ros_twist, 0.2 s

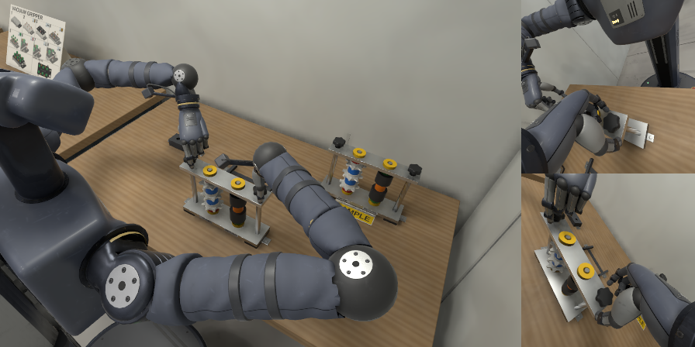R 461 -148 215, 1 0 -100, 78 63 1, 37, tips 14 11 125, 15 82 126, 6 44 74, -10 39 63, -22 40 58. L 424 85 214, 0 0 -100, 59 81 0, 36, tips 16 -11 124, 15 -82 125, 6 -43 74, -10 -41 64, -22 -40 57. Camera -29 -520 849, 58 44 -69, 64 -77 4

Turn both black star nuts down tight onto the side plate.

right_twist: {linear: {x: -0.008, y: -0.008, z: 0.081}, angular: {x: 0.00, y: 0.00, z: 0.00}}
right_gripper: {position: 0.036}
right_thumb: {thumb_x: 0.000, thumb_y: 0.000, thumb_z: 0.000}
right_index: {index_x: 0.000, index_y: 0.000, index_z: 0.000}
right_middle: {middle_x: 0.000, middle_y: 0.000, middle_z: 0.000}
right_ring: {ring_x: 0.000, ring_y: 0.000, ring_z: 0.000}
right_little: {little_x: 0.000, little_y: 0.000, little_z: 0.000}
left_twist: {linear: {x: -0.003, y: 0.018, z: 0.079}, angular: {x: 0.00, y: 0.00, z: 0.00}}
left_gripper: {position: 0.036}
left_thumb: {thumb_x: 0.000, thumb_y: 0.000, thumb_z: 0.000}
left_index: {index_x: 0.000, index_y: 0.000, index_z: 0.000}
left_middle: {middle_x: 0.000, middle_y: 0.000, middle_z: 0.000}
left_ring: {ring_x: -0.003, ring_y: 0.003, ring_z: 0.010}
left_little: {little_x: -0.004, little_y: 0.000, little_z: 0.005}
